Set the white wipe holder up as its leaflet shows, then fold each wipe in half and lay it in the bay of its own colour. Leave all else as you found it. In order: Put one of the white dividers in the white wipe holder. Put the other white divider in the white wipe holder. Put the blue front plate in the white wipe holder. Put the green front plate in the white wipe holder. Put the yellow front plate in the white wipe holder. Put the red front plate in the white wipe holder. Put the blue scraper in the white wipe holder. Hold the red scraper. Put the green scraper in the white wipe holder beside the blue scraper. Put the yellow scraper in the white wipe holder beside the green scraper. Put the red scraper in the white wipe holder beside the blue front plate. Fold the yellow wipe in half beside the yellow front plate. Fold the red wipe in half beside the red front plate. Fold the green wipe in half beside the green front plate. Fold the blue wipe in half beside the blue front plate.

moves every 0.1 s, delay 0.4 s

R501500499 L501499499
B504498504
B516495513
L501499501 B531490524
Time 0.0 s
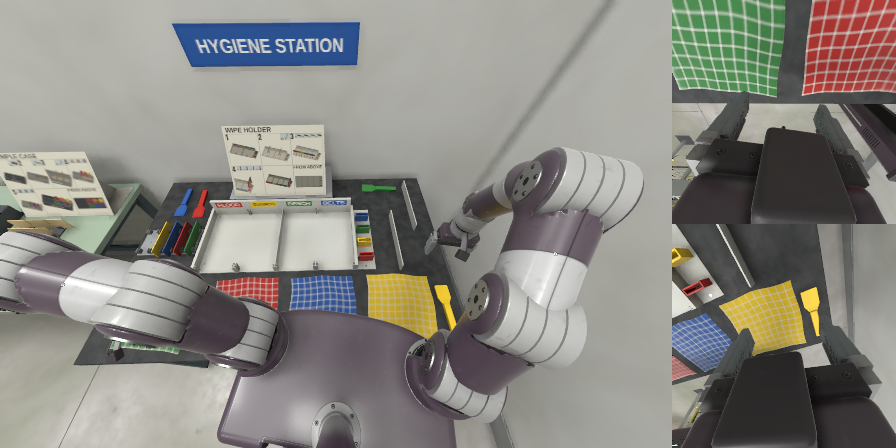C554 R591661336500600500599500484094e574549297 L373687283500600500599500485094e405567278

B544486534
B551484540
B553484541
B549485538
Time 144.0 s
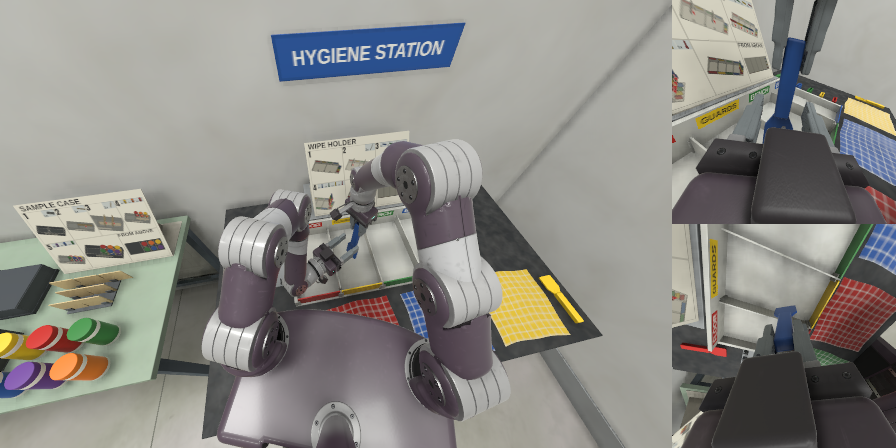C554 R523657356500600500566500425027e537553307 L515669351575500566566500425056e476603332

R524498502503487499500 L469499507497490503500
R525497500503485498500 L460498510496488503500
R525498499503484498500 L456498511496486504500
R525498499503484498500 L454498511495485504500
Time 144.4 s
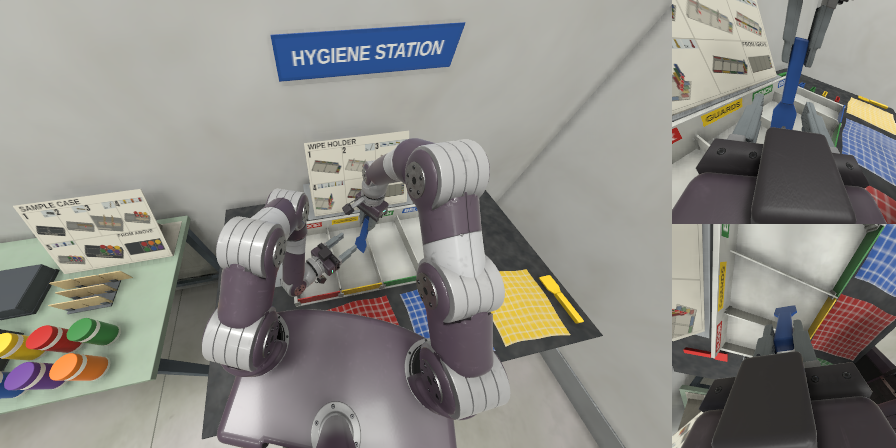C555 R531658362500600501570500428027e541555309 L512669352573502568568500427056e475603332

R526498500503484498500 L455499511494485504500
R526498499502485498500 L458499510494485503500
R526498499502485498500 L461499508494485502500
R526498499503485498500 L462500506493485501500
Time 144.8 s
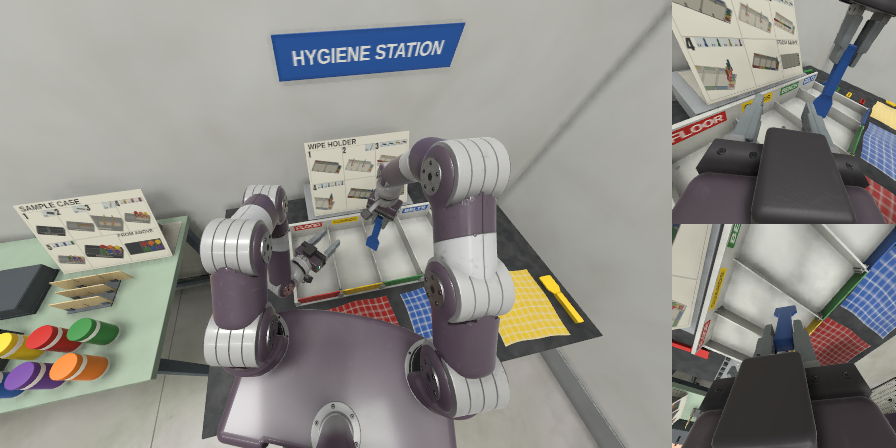C554 R542657362501600505584502446027e547553308 L496669356560510580580500440056e463599333

R525498500503484498500 L463500506493484501500
R522498500503486499500 L464500505492484501500
R517498499502490499500 L464500505492485501500
R511498499501494499500 L463500505492485501500
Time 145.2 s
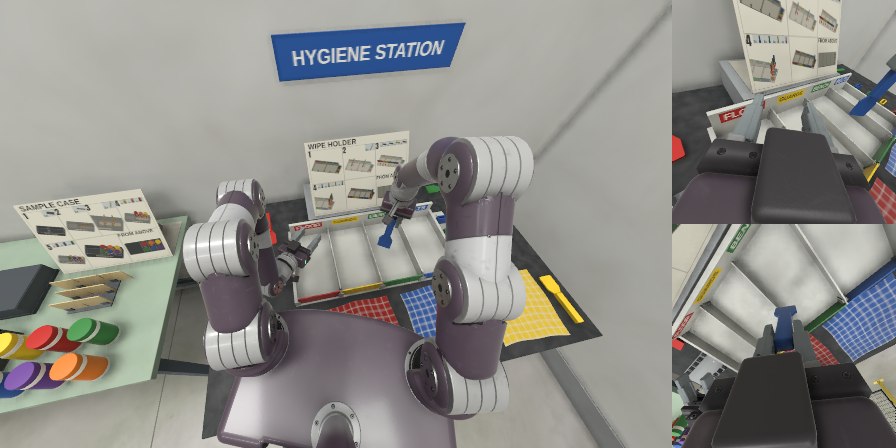C554 R553657363502600510594501466027e552551307 L478669360541519589591498458056e451593331

L463500504493485501500
R501499499 L463500504493485501500
L464500504492485501500
L464500503492484501500
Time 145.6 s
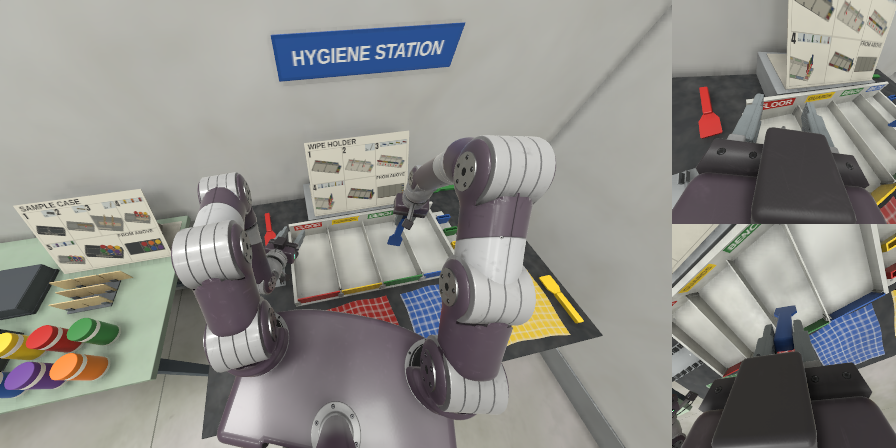C554 R561656363502599514599500484027e557550306 L463669362522530593598495479056e445587329

L464500503492484501500
L464500503492485501500
L464500503492485501500
L464499503492485501500
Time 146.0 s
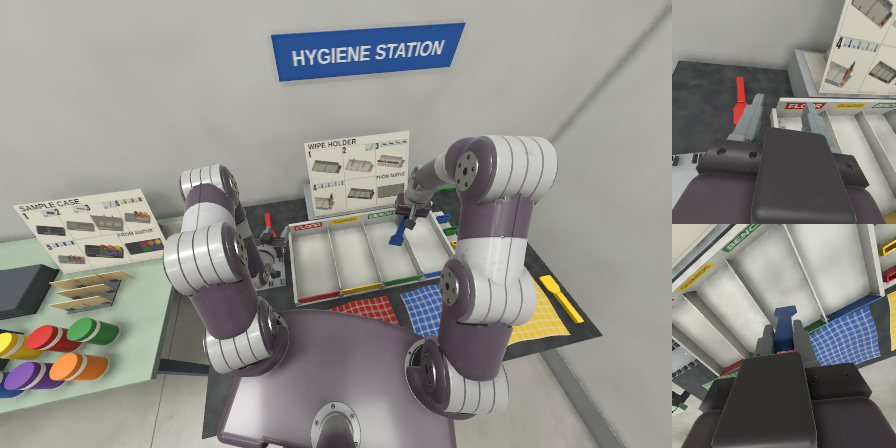C554 R562656363502599513599500485027e558550306 L448670364502540592600495500056e442580326

L464499503492485501500
L468501503491487500500
L475503505490490499500
L483506508488493498500
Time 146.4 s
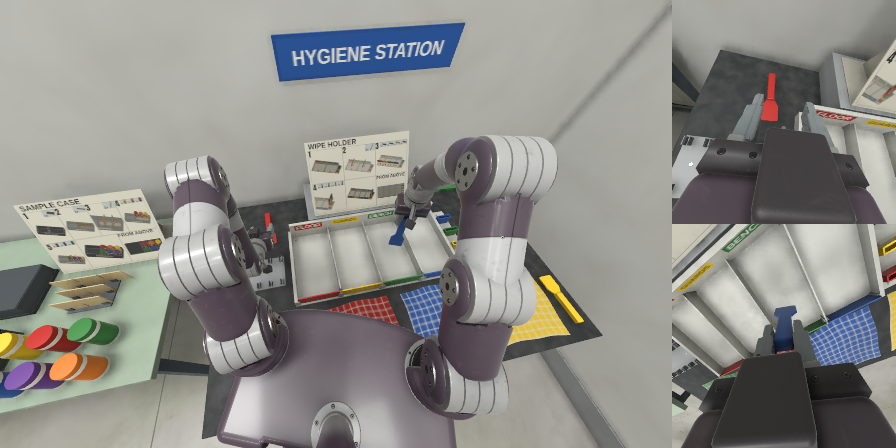C554 R562656363502599513599500485027e558550306 L432670365483550585598497522056e440574324

L491509510486496496500
L496510511484499495500
L497510511484500494500
L497510511485500494500
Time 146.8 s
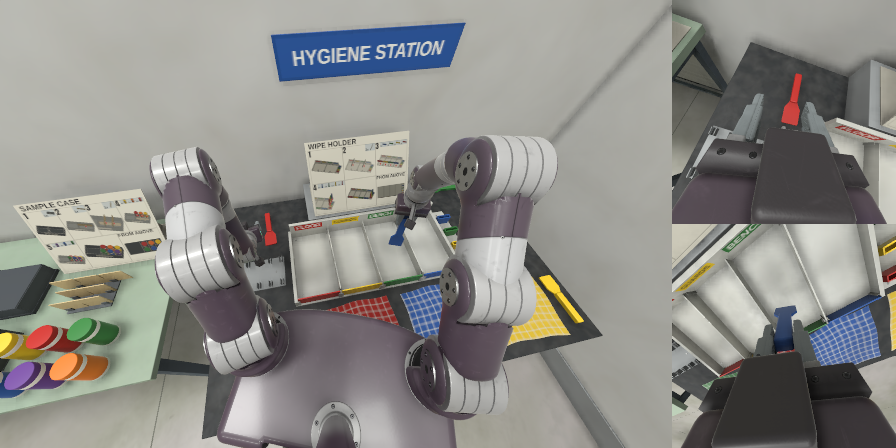C554 R562656363502599513599500485027e558550306 L421671367471559575593499537056e439568322

L497510511485500494500
L498510511484501494500
L498510511484501494500
Re500501500 L498508510487500495500e495506514
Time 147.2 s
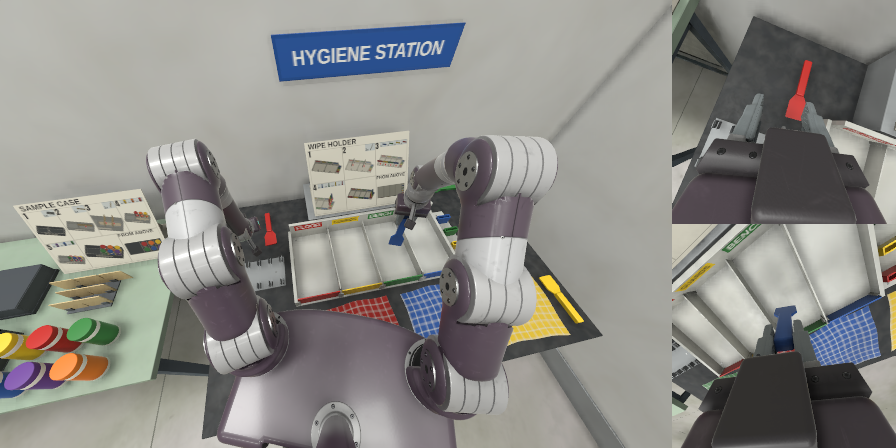C554 R562656363502599513599500485027e558550306 L418676372474575560592501539056e439564323

Re500502500 L500506507490500496500e495504516
L505506506493502496500e497506512
L509506508495503495500e500509507
Re500501499 L504506505494501497497e503515500
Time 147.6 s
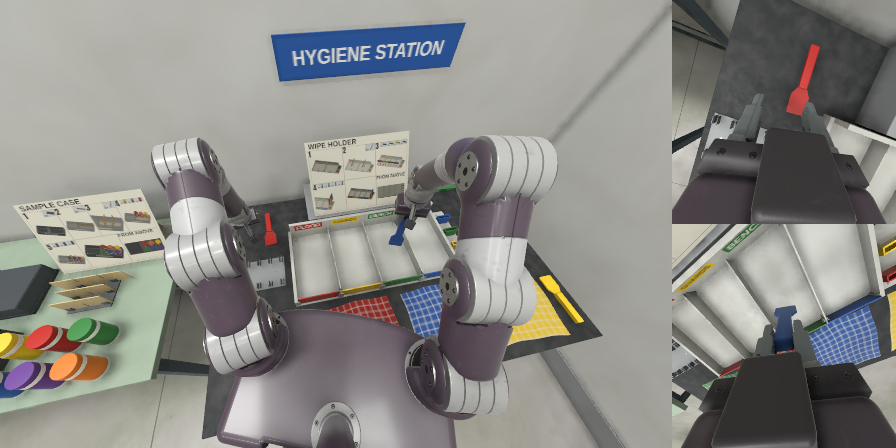C554 R562656363502599513599500485027e558550306 L416681378482590540592501538056e439566326

Re500500500 L504512503490501499497e504522503
L508516506487503498500
L512520510486505496500
L512520511487505496500
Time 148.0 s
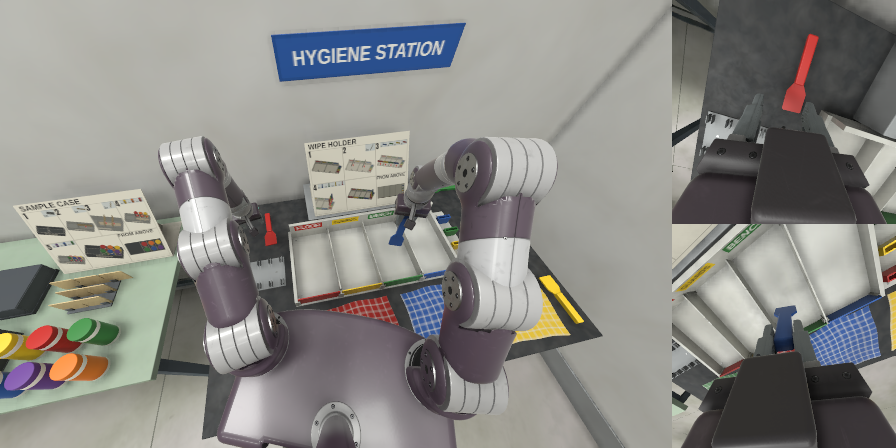C555 R562656363502599513599500485027e558550305 L418684381490595530593499536055e438568331

L510515508491504497500
L507508504494502498500
L505503501
L502500499500501499500
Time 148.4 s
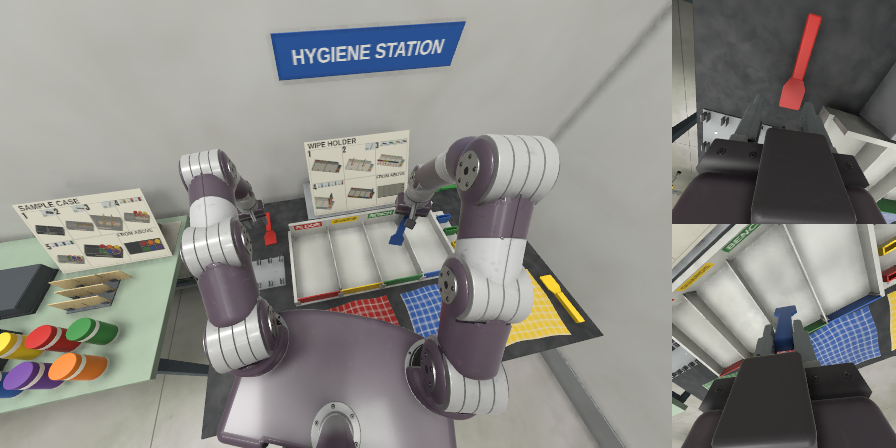C554 R562655363502599513599500485027e557550305 L421692385495599512595501532053e439578335

hold
hold
hold
hold
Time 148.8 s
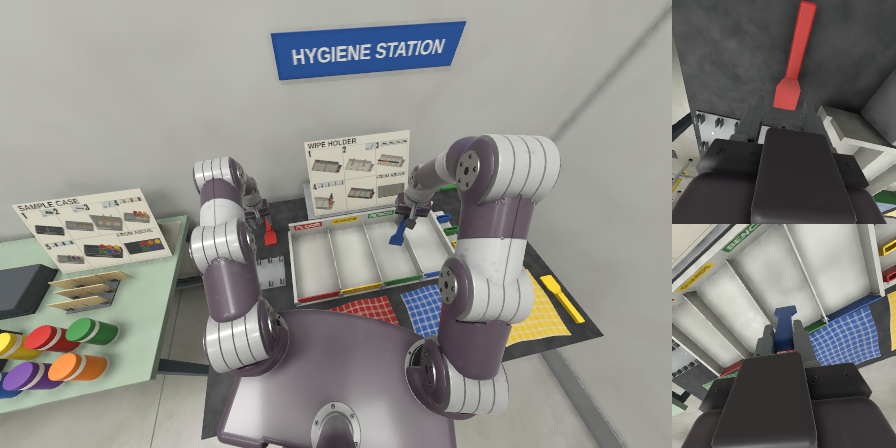C555 R562655363502599513599500485027e558550305 L424695386498600504596501529053e440586339

hold
L502499499
hold
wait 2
L500503504
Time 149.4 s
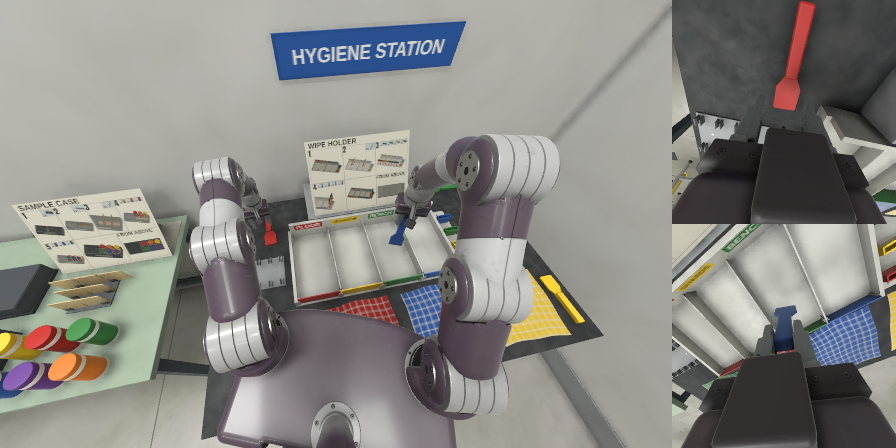C555 R562655363502599513599500485027e558550305 L424695386498600505596500528053e440586339

L499509510499500500497
L499516517
L498521522499500500500
L498523523499500500500
L498523521499501500497
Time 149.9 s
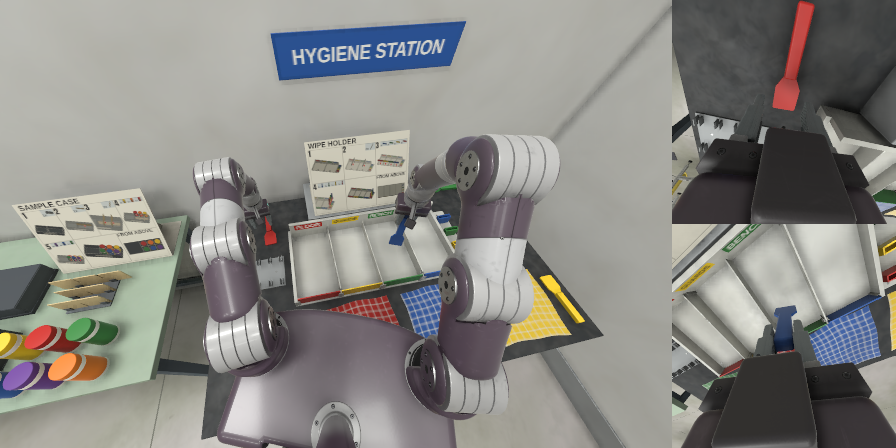C555 R562655363502599513599500485027e558550305 L424695387498600505596500528053e440587339

L498522515499501500500
L499521509
L499517504500500500500
L500512502
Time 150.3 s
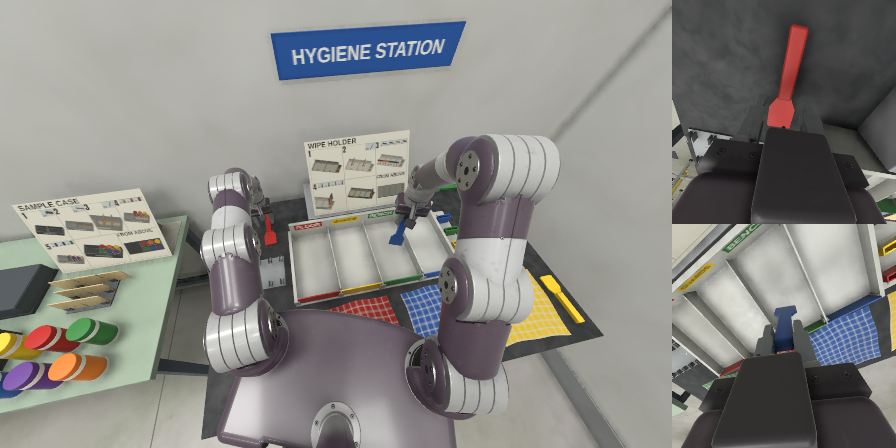C555 R562655363502599513599500485027e558550305 L423704396499600502596500528050e440602343

L500506500
hold
hold
hold
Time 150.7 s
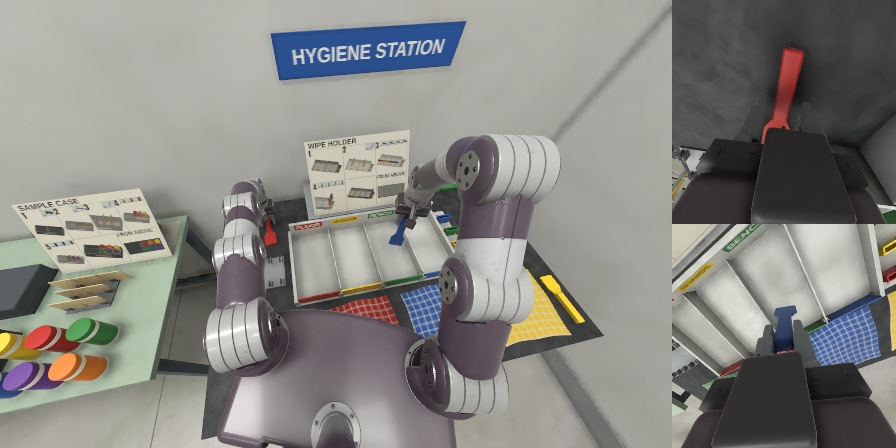C555 R562655362502599513599500485027e558550305 L422713401500600500596500528047e440620344

hold
hold
hold
hold
L501500497
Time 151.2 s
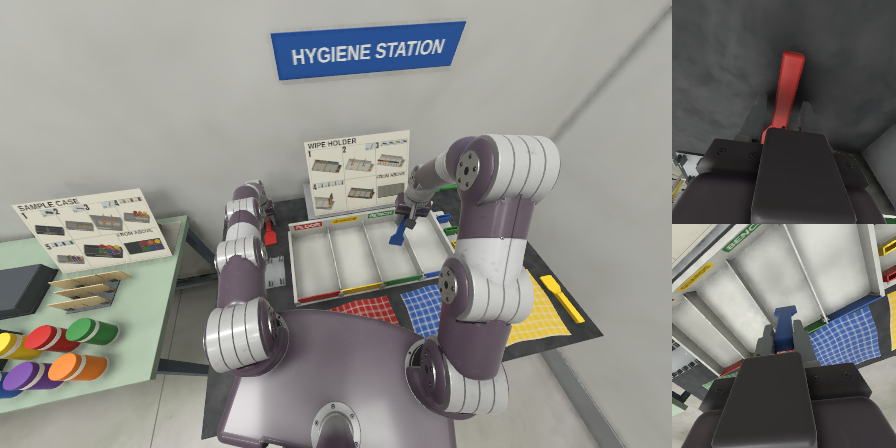C555 R562655363502599513599500485027e558550305 L422715401500600500596500528047e440623343

L501502497
L501503498500500499500
L501503498
L501502498
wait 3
